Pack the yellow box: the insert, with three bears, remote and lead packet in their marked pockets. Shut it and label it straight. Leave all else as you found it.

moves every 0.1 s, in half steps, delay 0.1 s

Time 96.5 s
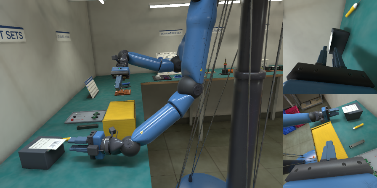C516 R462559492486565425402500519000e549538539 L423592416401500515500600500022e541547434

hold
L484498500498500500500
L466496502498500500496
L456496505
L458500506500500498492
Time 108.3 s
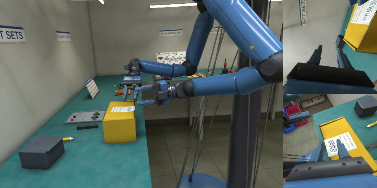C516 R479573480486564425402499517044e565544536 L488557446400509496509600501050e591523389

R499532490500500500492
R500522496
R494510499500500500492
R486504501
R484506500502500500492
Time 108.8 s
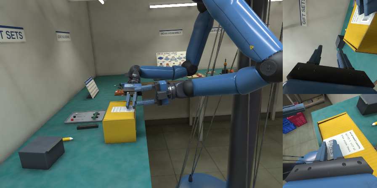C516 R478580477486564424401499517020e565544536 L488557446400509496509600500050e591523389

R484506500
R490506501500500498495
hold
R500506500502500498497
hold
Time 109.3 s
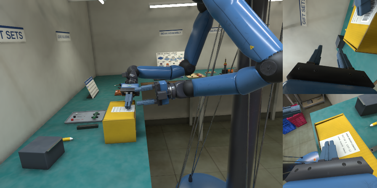C516 R475580477486563424401499517004e562543535 L488557446400509496509600500050e591523389

R500502502
R500488504
R501468506502502500514
R504450522502502500500
R508444539502500500534
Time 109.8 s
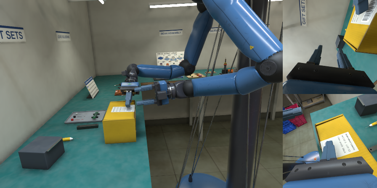C516 R475577478486564425402500518000e562543535 L487557446400509496509600500050e591523389

R510440553
R512440559500500498540
R510442561500500498533
R508444557500500500526
R507454546
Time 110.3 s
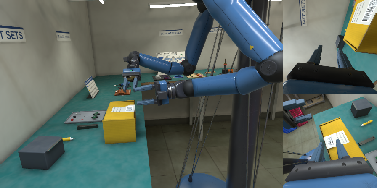C516 R478561492486565425402500518048e563544539 L488557446400509496509600500050e591523389

R505470530
R503486514
R500496504
hold
hold
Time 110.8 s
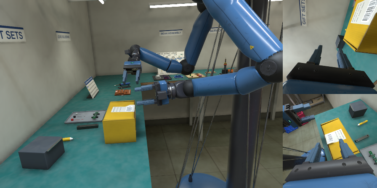C516 R479554499486565425402500518059e562543541 L488557446400509496509600500050e591523389

R500518480498498500492
R502540458
R502560439
R499570432
R500568440498500500492
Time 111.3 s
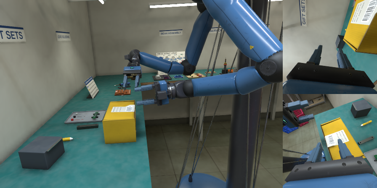C516 R479562491487565425401500517051e564544539 L488557446400509496509600500050e591523389

R499560456
R497550472500500500492
R496542482
R499532490500500502492
R500522498
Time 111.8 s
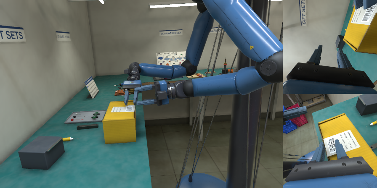C516 R478578480488564424401501517035e565544536 L488557446400509496509600500050e591523389

R501512506500500500492
R501506512
R501506514502502498492
R500506516
R499506514500500500495
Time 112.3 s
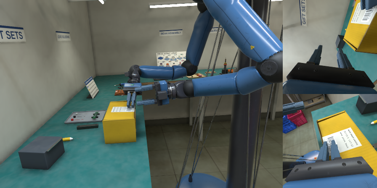C516 R479580481487564424401500517011e565544537 L488557446400509496509600501050e591523389

R499506512
R501506508502500498497
hold
hold
R500490500
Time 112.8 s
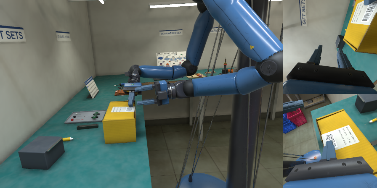C516 R478580483487563424401500517000e565544537 L488557446400509496509600500050e591523389

R500472502502500498512
R501456512
R505450526502500500537
R506442540
R505436552500500500540
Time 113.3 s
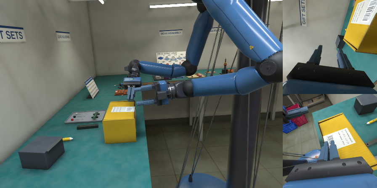C516 R479572486487565425402500517015e565544538 L487557446400509496509600501050e591523389

R506436556500500500530
R505440552500500500526
R504452540
R503468528
R501482514
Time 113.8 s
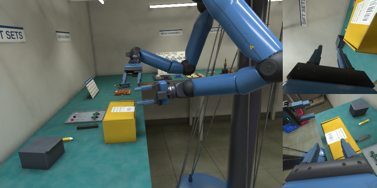C516 R480556500486565425402500518069e564544541 L488557446400509496509600500050e591523389

hold
hold
hold
R492514479500500500492
R483530455
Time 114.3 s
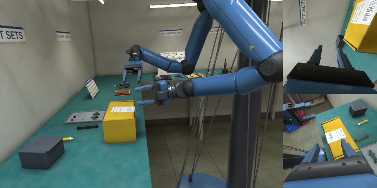C516 R480554501486565425402500518069e563544542 L488557446400509496509600500050e591523389

R477540436
R474548424500500500492
R471554419
R472554424500500500492
R480550440
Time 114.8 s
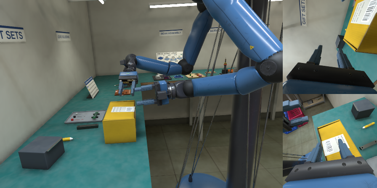C516 R473567482487565425401501517047e559542537 L488557446400509496509600501050e591523389

R488544457498500502492
R493540473
R498536484500500500492
R499530492
R496522496500502500492
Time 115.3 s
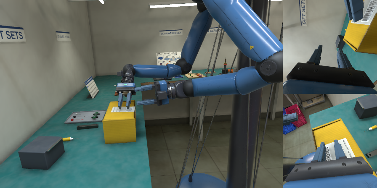C516 R471579472488564424401501516030e556541533 L488557446400509496509600500050e591523389

R484510500
R470506501502500500492
R462506500
R462506502500500498494
R467506511
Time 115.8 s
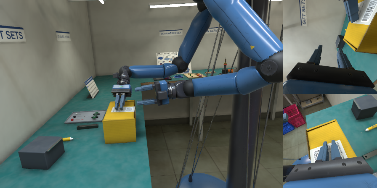C516 R463580472487564424401500517007e550538532 L488557446400509496509600500050e591523389

R476506523502500500497
R487506531
R498508536
R510508535
R521508528
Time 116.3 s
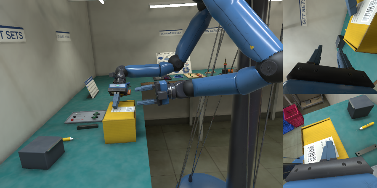C516 R459579479487564424401500517000e545536534 L488557446400509496509600501050e591523389

R532508515502500498500
R539508506
R540508502
R536506500
R522488502
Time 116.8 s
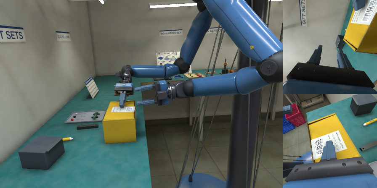C516 R468580482487564424401500517000e554540536 L488557446400509496509600500050e591523389

R509468505502500498515
R504454516
R509448529500500500540
R515440545500500500534
R516434559500500500540
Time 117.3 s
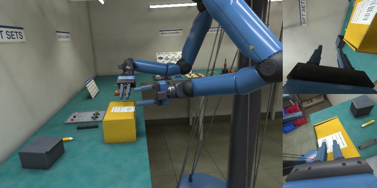C516 R471569486487565425401500517029e558542537 L487557446400509496509600501050e591523389

R517432563498500500531
R516436559498498500529
R513450547
R507466531
R504482516
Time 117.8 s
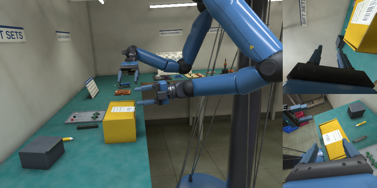C516 R475553502487564424401500517080e558542542 L488557446400509496509600500050e591523389

hold
hold
hold
hold
hold
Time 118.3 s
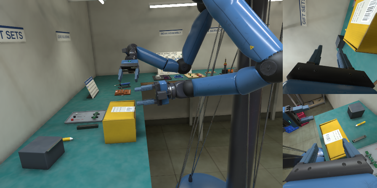C516 R476552503487564424401500517080e558542542 L488557446400509496509600500050e591523389

hold
hold
hold
hold
hold
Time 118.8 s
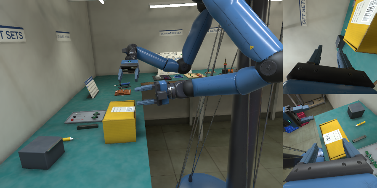C516 R476552503487564424401500517080e558542542 L488557446400509496509600500050e591523389

done
